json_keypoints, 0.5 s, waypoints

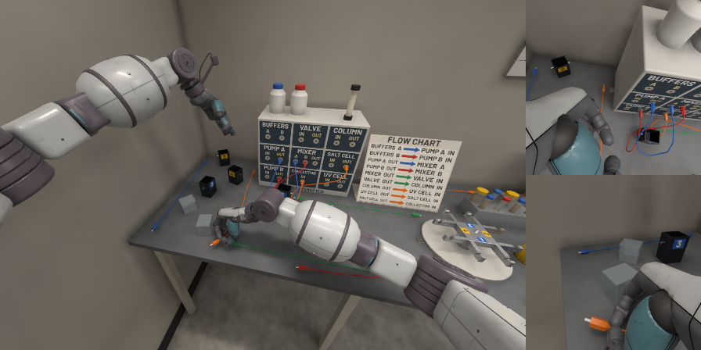R 668 117 815, -28 39 -88, 79 61 1, 0, tips 25 45 133, 28 63 135, 9 55 88. L 868 56 1136, -50 -53 -69, -82 2 58, 7, tips 24 -39 133, 26 -78 135, 9 -54 93. Base. Camera 223 -6 1413, 81 -6 -58, -7 -100 0
{"right": {"points": [702.5, 70.3, 919.7, 660.4, 111.0, 814.5, 676.3, 123.1, 814.7], "thumb": [24.8, 44.8, 132.6], "index": [28.1, 62.7, 134.9], "middle": [8.8, 54.5, 88.0]}, "left": {"points": [927.7, 119.5, 1218.3, 857.0, 56.1, 1143.7, 879.2, 55.6, 1128.1], "thumb": [23.8, -38.7, 133.4], "index": [26.2, -77.9, 135.1], "middle": [8.8, -54.5, 92.5]}, "base": [0.0, 0.0, 0.000]}

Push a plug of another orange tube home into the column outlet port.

{"right": {"points": [701.9, 70.3, 947.6, 659.8, 111.1, 842.5, 675.7, 123.2, 842.7], "thumb": [24.9, 54.5, 128.7], "index": [30.1, 52.6, 128.9], "middle": [8.8, 54.6, 82.4]}, "left": {"points": [927.0, 119.3, 1218.4, 856.4, 55.8, 1143.8, 878.5, 55.3, 1128.2], "thumb": [23.8, -38.8, 133.4], "index": [26.3, -77.9, 135.0], "middle": [8.8, -53.9, 91.9]}, "base": [0.1, -0.1, 0.000]}
